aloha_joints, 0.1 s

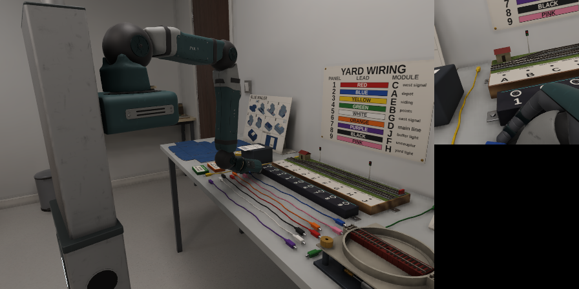R joints -11 85 102 -67 65, 580 142 13, 45 64 -62, 82 -57 0, 2, tips 16 34 124, 16 59 125, 6 44 73. Torso joints 812. Base. Camera -174 -684 417, 56 79 -24, 81 -59 -4
[-0.198, 1.485, 1.776, -1.174, 1.126, 0.02, 0.016, 0.034, 0.124, 0.016, 0.059, 0.125, 0.006, 0.044, 0.073, 0.812, 0.000, 0.000, 0.000]

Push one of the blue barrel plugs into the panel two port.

[-0.195, 1.547, 1.740, -1.280, 1.206, 0.00, 0.015, 0.036, 0.124, 0.016, 0.056, 0.125, 0.006, 0.044, 0.073, 0.812, 0.000, 0.000, 0.000]
